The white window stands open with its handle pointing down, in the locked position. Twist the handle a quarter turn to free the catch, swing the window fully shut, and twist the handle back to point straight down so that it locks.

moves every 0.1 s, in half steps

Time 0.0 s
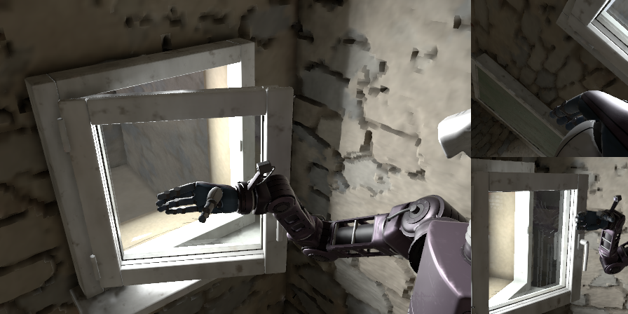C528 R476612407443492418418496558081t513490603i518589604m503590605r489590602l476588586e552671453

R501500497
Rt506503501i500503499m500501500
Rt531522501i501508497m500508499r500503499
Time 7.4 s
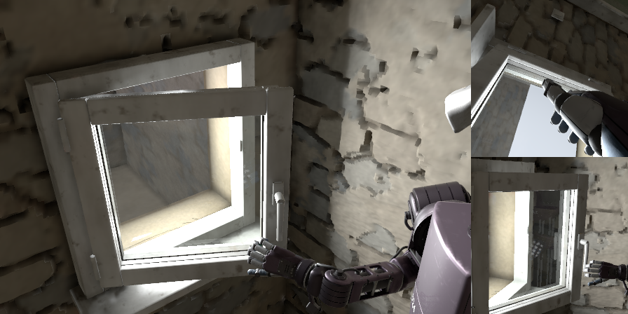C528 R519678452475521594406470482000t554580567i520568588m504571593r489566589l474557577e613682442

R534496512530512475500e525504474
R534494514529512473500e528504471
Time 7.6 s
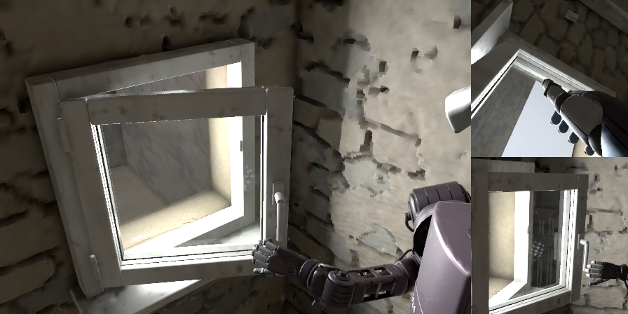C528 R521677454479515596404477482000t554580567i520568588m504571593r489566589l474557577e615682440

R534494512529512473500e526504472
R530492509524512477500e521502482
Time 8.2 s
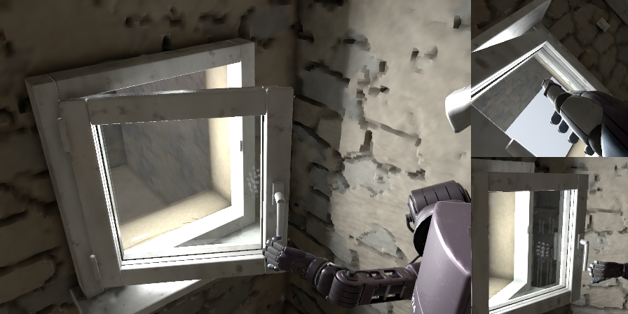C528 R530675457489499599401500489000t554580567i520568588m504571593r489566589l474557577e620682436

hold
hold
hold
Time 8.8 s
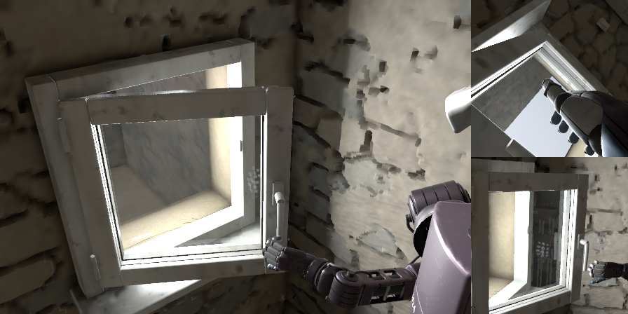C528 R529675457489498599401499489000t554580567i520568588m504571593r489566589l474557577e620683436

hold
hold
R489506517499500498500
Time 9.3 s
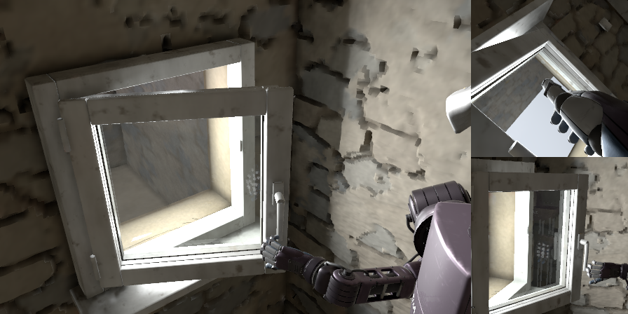C528 R528676460489499599401500490000t554580567i520568588m504571593r489566589l474557577e618682438

R480504570
R490500569
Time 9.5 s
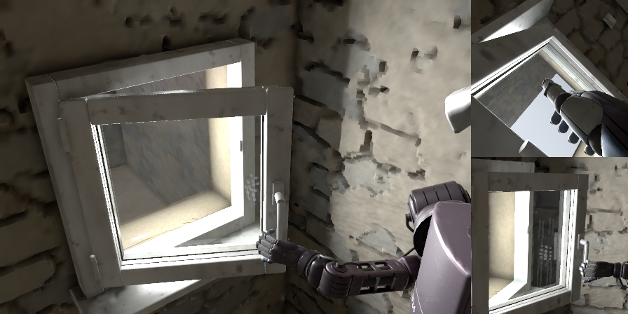C528 R526677467490499600400500490000t554580567i520568588m504571593r489566589l474557577e617681442

R500498557
R514498542
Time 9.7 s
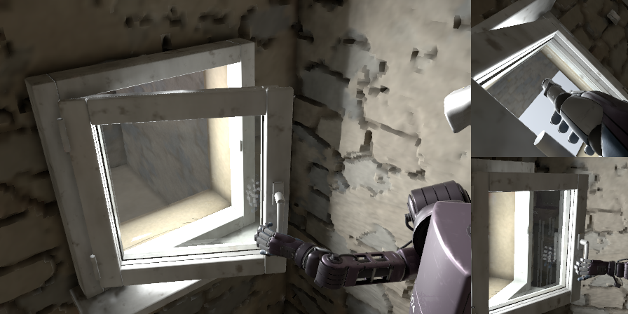C528 R526677473490499600400500490000t554580567i520568588m504571593r489566589l474557577e618678445

R522498528
R529500516
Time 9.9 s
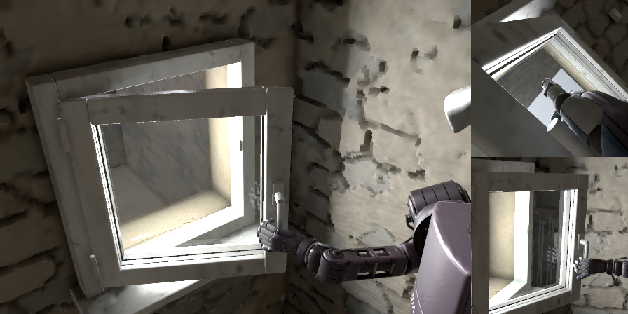C528 R528677477490500599401500490000t554580567i520568588m504571593r489566589l474557577e621676447

R528500507e531476510
R520500502e522484507
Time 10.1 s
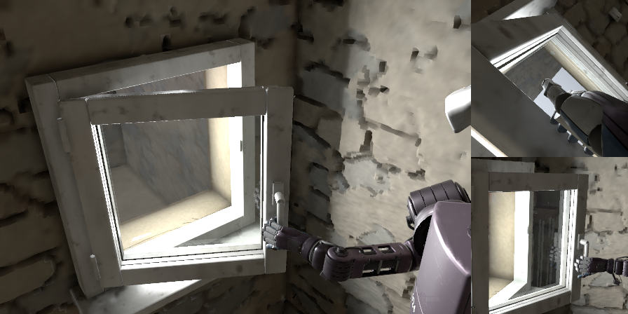C528 R531677478490500599401500490000t554580567i520568588m504571593r489566589l474557577e624674448

R508500499
hold
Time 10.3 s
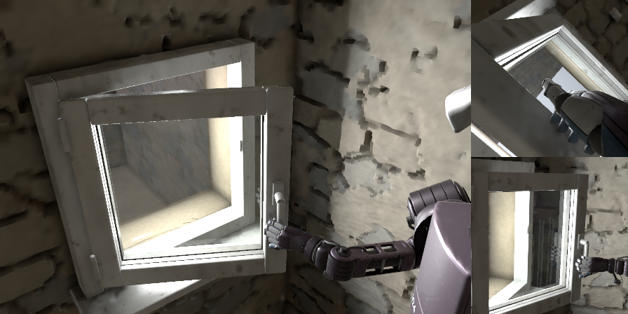C528 R532677478490500599401500490000t554580567i520568588m504571593r489566589l474558577e625673448

hold
hold
hold
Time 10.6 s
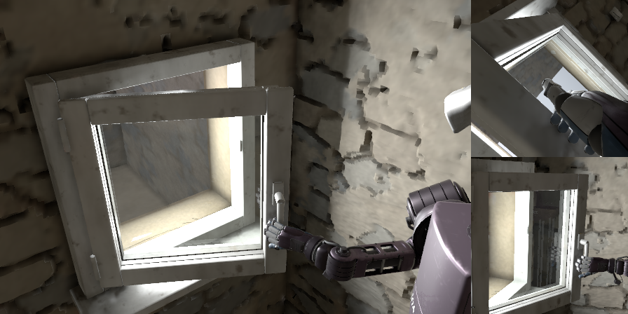C528 R532677478490500599400500490000t554580567i520568588m504571593r489566589l474558577e625673448

Ri499489494m500488494r501489494
hold
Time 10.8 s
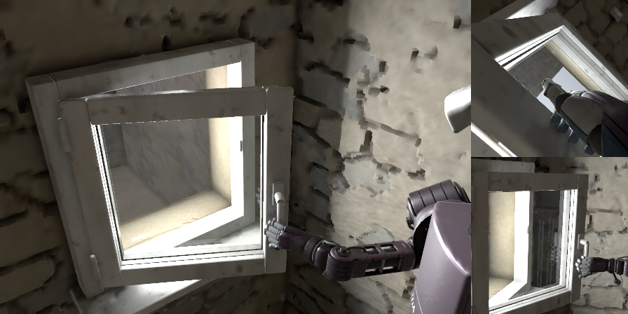C528 R532677478490500600400500490000t554580567i519565586m504568592r489563587l474558577e625673448

Ri499490494m500488493r501489493
Ri500491493m500490492r500491492
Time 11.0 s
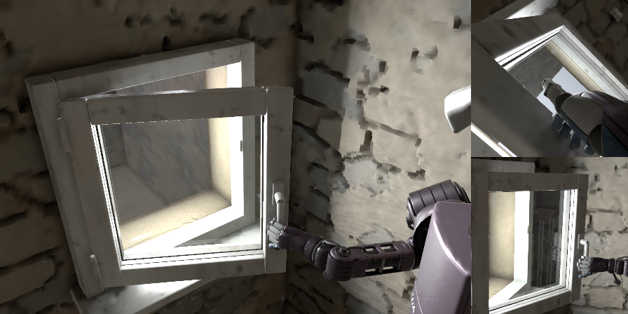C528 R532677478490500600400500490000t554580567i519557582m504559587r490554582l474558577e625673448

Ri500492492m500491491r500492491
Ri500494492m500493491r500494491
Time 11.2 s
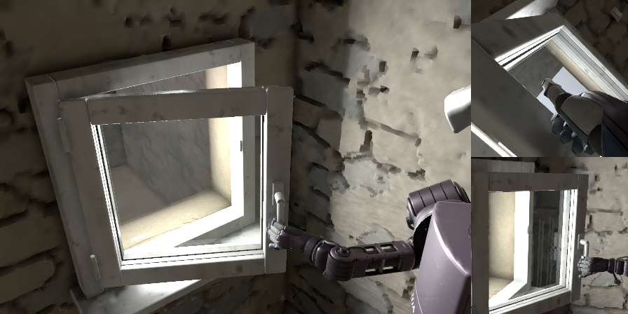C528 R532677478490500600400500490000t554580567i519551576m504552581r490549576l474558577e625673448

Ri500496494m501494491r500496494
Ri500501502m501495490r500501502
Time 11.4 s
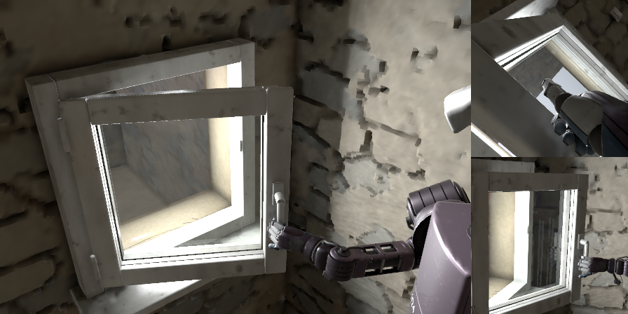C528 R532677478490500600400500490000t554580567i519548572m504548575r490546571l474558577e625673448

Rm501494490
Ri500500499m500496494r500500499l500496497
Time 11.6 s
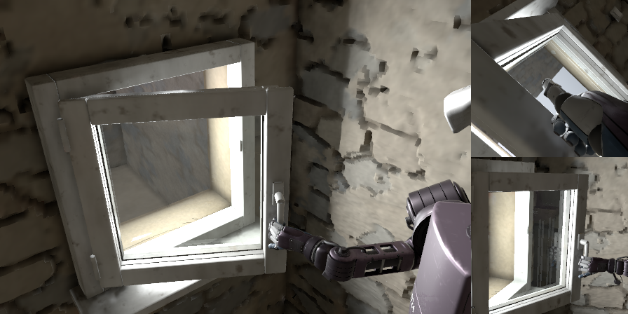C528 R532677478490500600400500490000t554580567i519550575m505545568r490547575l474558577e624673448

Ri500499499m499500499r500499499l500495496
Rt498501500i500498498m500500499r500498498
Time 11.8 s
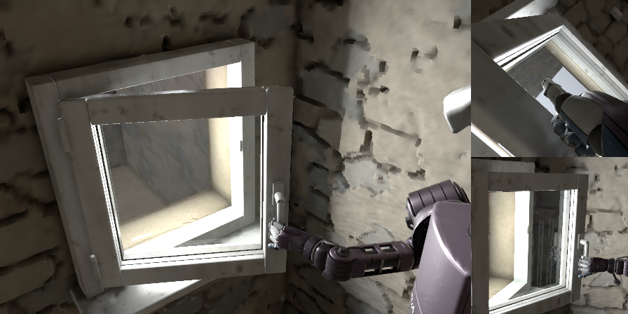C528 R531677478490500600400500490000t554580567i519549573m504544567r489546573l474555575e624673448

Rt497502499i500498497m500499498r500498497l501496498
Rt496502499i500498496m500499497r500498497l501496498
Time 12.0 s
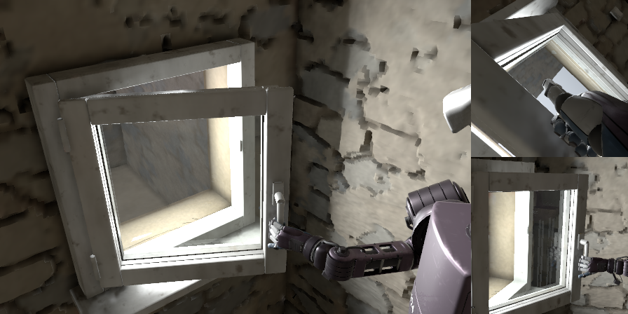C528 R531677478490500600400500490000t552581567i519548572m504544566r489545572l474554574e624673448

Rt496502499i500498496m500499497r500498496
R504498499t496502499i500498496m500499497r500498496l500496497
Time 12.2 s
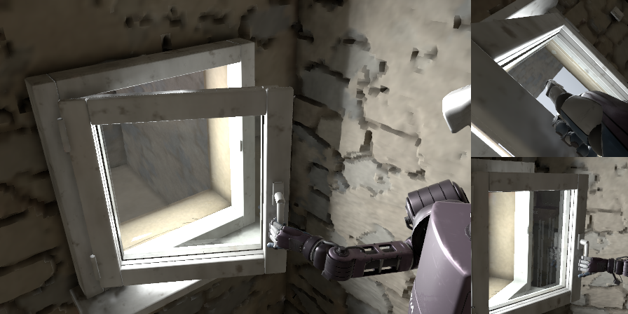C528 R531677478491500600400500491000t550582566i519547570m504544564r490544570l474552573e624673448

R502498499t497501499m500499496
R500498500t497501500i500498496r500499497
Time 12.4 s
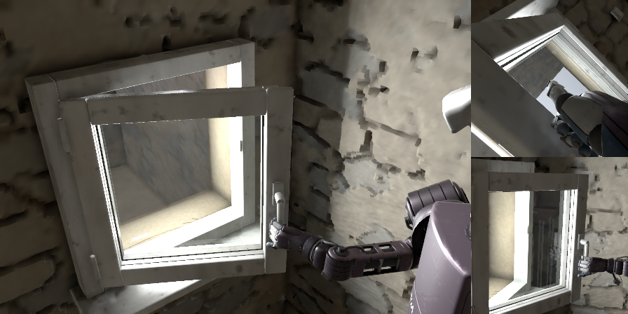C528 R531677478491500600400500491000t548583566i519545568m504543563r490543567l474550571e624673448

R500498500m500500496r500499497
R498498501i500499496m500500496r500499497
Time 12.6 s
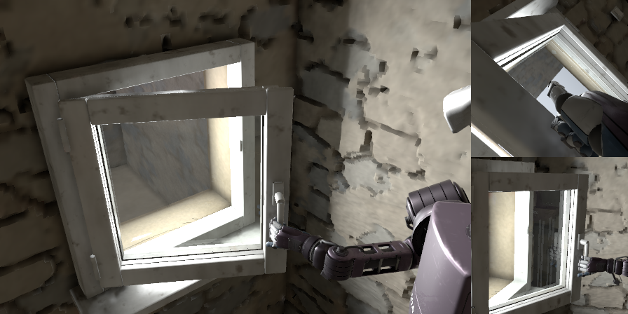C528 R531677478490500600400500490000t547583566i519544566m504543561r490543565l474549571e624674448

R498498501t501500500i500499496r500499497l501498499
R497498503t503499501m500500496r500499497
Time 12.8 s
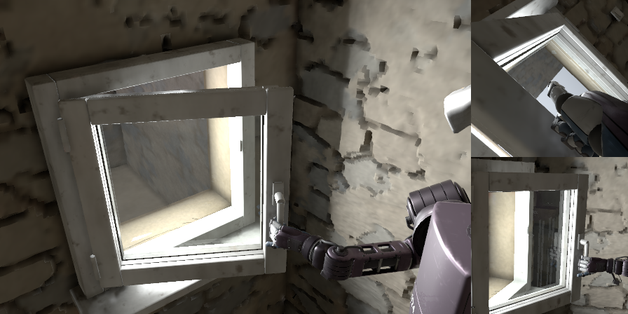C528 R530677478490500600400500490000t547583566i519544565m504543560r490542564l474549571e623674449

R495498504t505498501i500499496r500499497l500498499
R494498502t505498501r500499497l500498499
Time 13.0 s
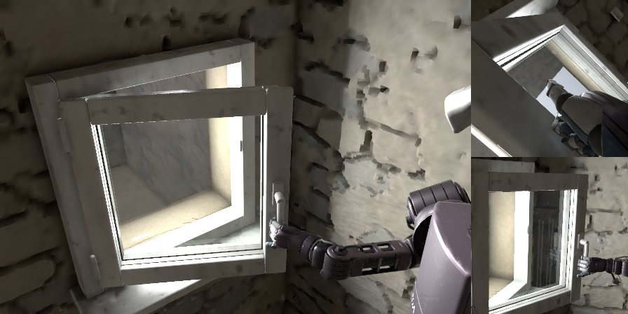C528 R530677479490500599401500490000t551582566i519543563m504542559r490542562l475547570e623674449

R494498500i500499496m500500496r500499497l500498499
R494498500r500499497l500498499
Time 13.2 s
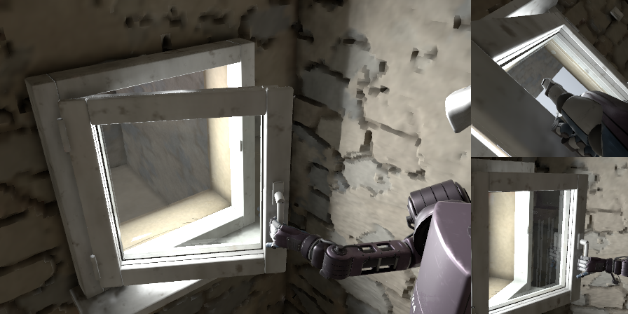C528 R530677479490499599401500490000t555580567i519542562m504541558r490541561l475546569e623674449

R492498501t499500500r500499497l500498499
R492498503i500499496m500500497r500500497l500499499
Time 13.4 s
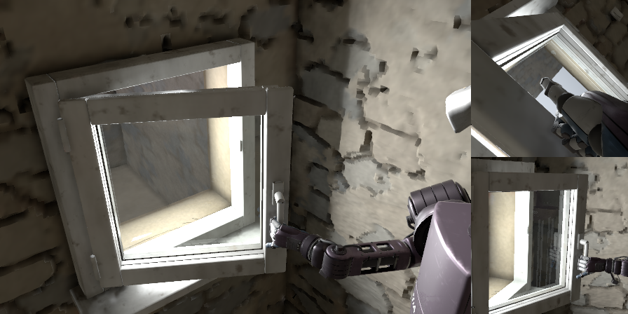C528 R530677479489499599401500489000t556580567i519541561m504540557r490540559l475545569e622674449

R490498501m500500497r500500497l501499498
R488500502499502503500m500501497r500500497l501499498
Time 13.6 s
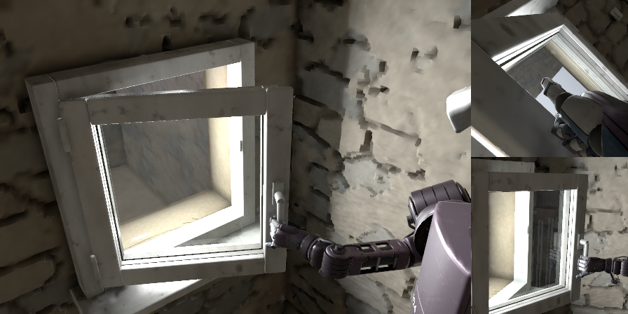C528 R529677480489499599401500489000t556580566i519540560m504539555r490539558l475545568e622674449

R487500498498502507500i500500497m500501496r500500497
R484498497499502509500i500500497r500500497l500499498
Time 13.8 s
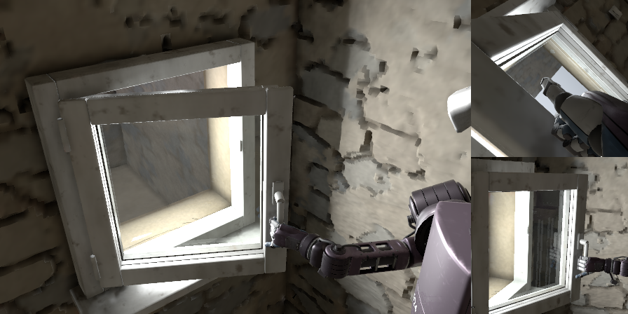C528 R529677480489500599401498489000t556580566i518539559m504538554r490539557l476544567e622674449

R480498496499500511500i500500497m500501497r500500497
R475498496499500515500i501500496m500501497r500500497l500499498
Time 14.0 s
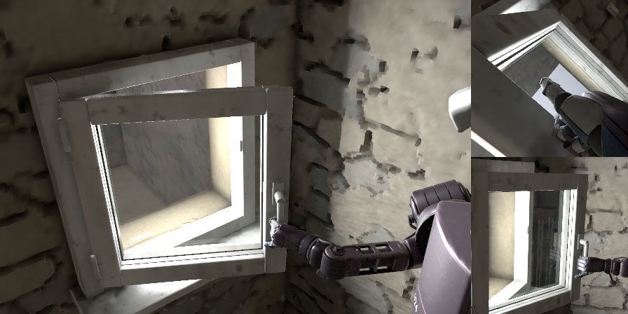C528 R529677480489499599401496489000t557579566i518538558m504537553r490538556l476544566e621675448

R470498493498502518500m500501497r500500497
R464496493497502522500i500501496m500501496l500499498
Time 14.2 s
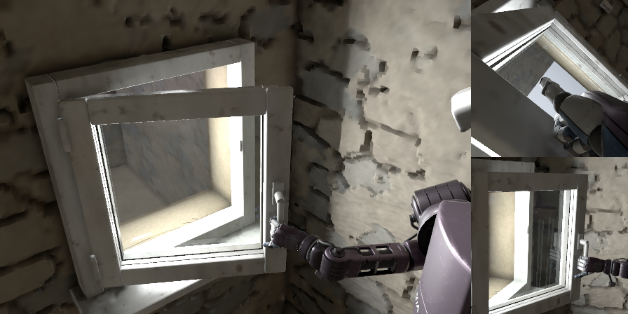C528 R528677480488499599401490488000t558578566i519535557m504536552r490537555l476543565e621676447

R458494493496504527500i500501496r500500497
R449492492496504533500i500502495m500502496
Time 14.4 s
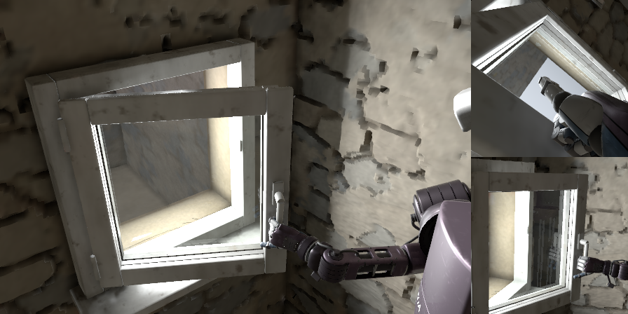C528 R526677480487499599402483487000t559578566i518534556m504535550r490537554l476543564e619678446

R447488493495504535500i501502495m500502496r500500497l500499498
R449484492496504537500i501502495
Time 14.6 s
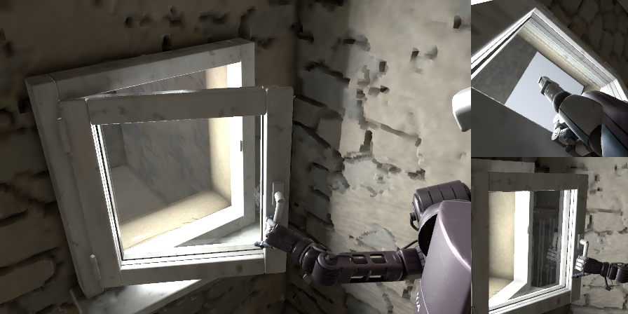C528 R523677480486499599405472486000t559578566i518533554m504535549r490536553l476542563e616680443

R451482493497506539500m500502496r500501497
R453478493497506539500i500502495r500501497l500499498e448526478
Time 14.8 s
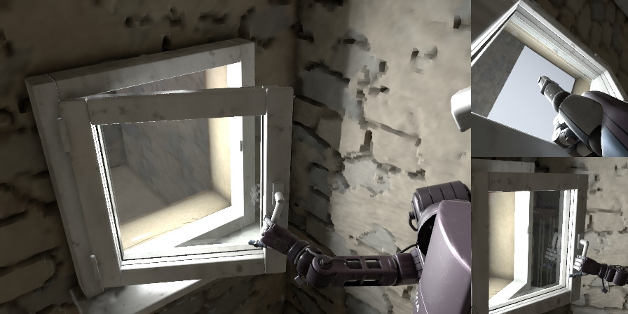C528 R520676479485499599409461486000t559578566i519532553m504534547r490535552l475542562e613682441

R453476493495506540500e445522483
R455472492495506540500r500501497
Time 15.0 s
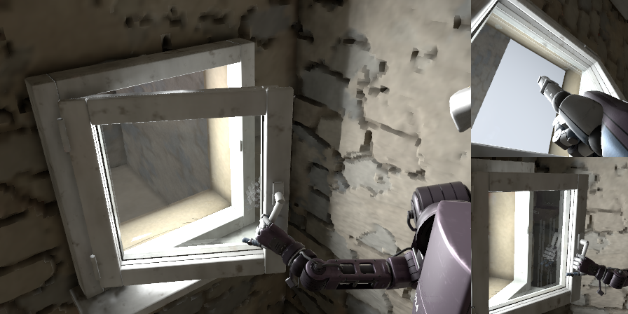C528 R516675479484498599414450485000t560578566i518532551m504534546r490535551l475541561e610684440

R456468494495508540500r500501497l500499498
R458466493494508538500
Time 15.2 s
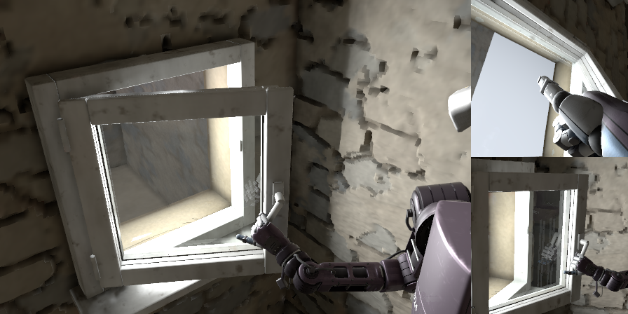C528 R513674479484497599421440486000t560578566i518531551m504534546r490534551l475541561e606685439

R462464494494508538500r500501497
R465462495495506540500r500501497l500499498
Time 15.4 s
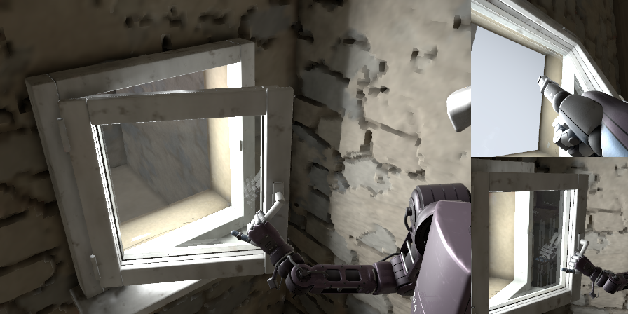C528 R511672478484496599429431486000t560578566i518531551m504534546r490534550l476540560e602686438

R466460495495506540500
R469458496493506541500r500501497
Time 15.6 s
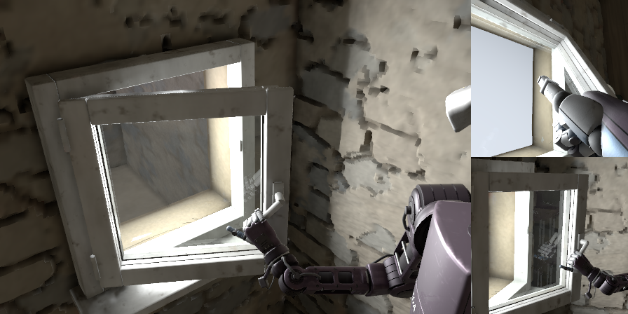C528 R508670478484495599438423486000t560578566i518531551m504534545r490534549l476540560e598687438

R471456495492508539500
R475454496492508539500r500501497
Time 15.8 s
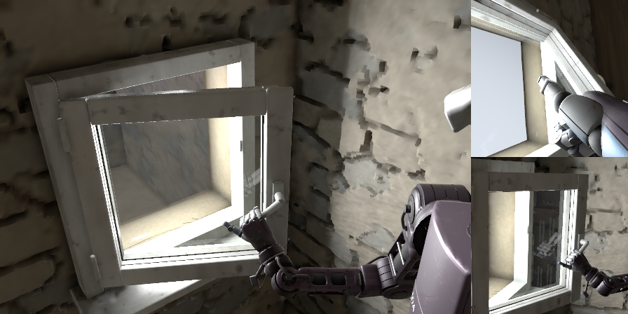C528 R506667478485494599448416487000t560578566i518531550m504534545r490534548l476539560e593687437

R477454495492506539500l500499498
R480452496493506541500r500501497e441504476
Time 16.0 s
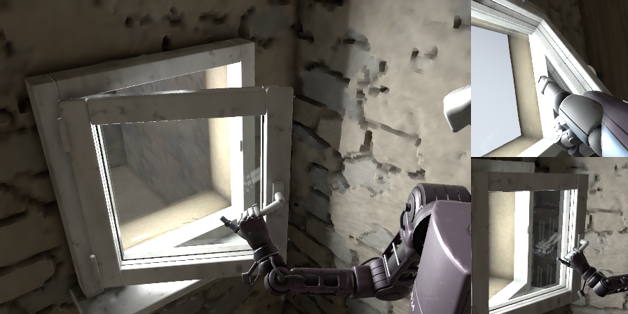C528 R504664478485494599458410488000t560578566i518531550m504533545r490533548l476539559e589687437

R484452495493506541500e439506464
R486452496491506541500e440508455
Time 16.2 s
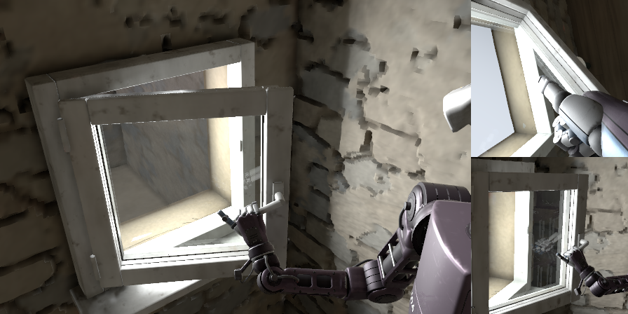C528 R503662478485493599466407488000t560578566i518531550m504533545r490533547l476539559e585688434

R490452497490506539500r500501497e440506455
R493442498490506539500e440504455
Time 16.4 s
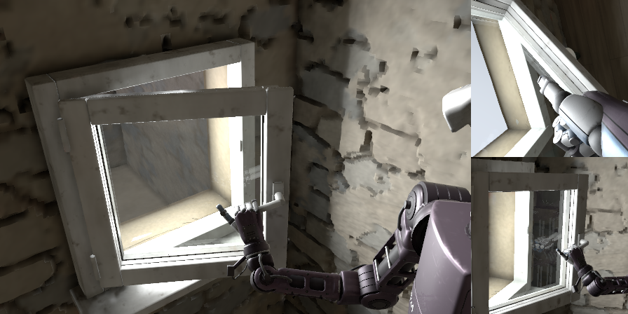C528 R502659478486492599481402489000t560578566i518531550m504533545r490533547l476539559e581688431

R495442498492506539500e441500457
R499444498492506539500
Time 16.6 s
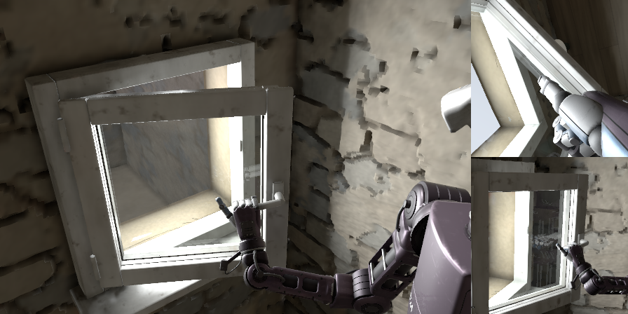C528 R501655478487491599492401490000t559578566i518531550m504533545r490533546l476538559e577689428

R501450497491506537500r500501497l500500498
R503454497490506533500
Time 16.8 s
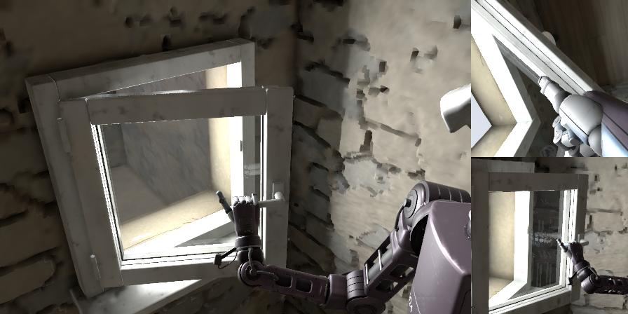C528 R500652478488490599504401491000t559578566i518531550m504533545r490533546l476538559e573688427

R505460496490506527500
R505466496l500500498
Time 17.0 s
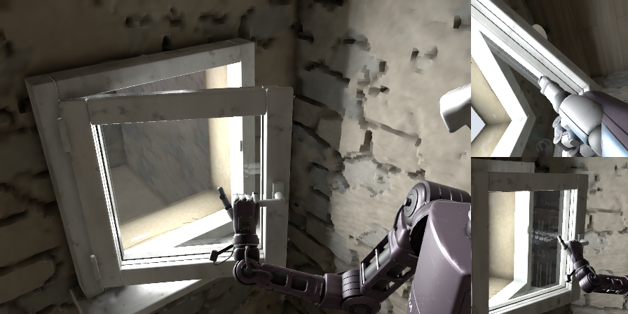C528 R500651478489490599512401491000t559578566i518530550m503532544r490533546l476538558e571687426

R505468496491506510500m501504500
hold
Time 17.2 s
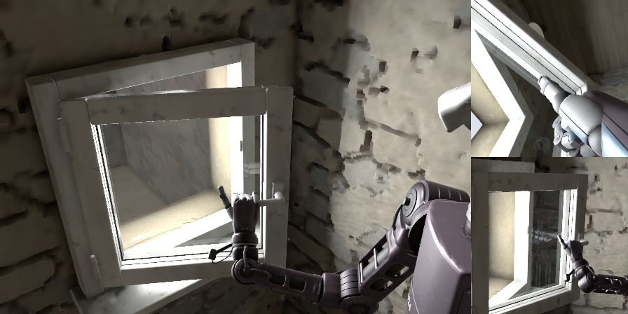C528 R500650478489489599513401491000t559578566i518529550m503532544r490533545l476538558e570687426

Rr500501497
hold
R504472501489502506500
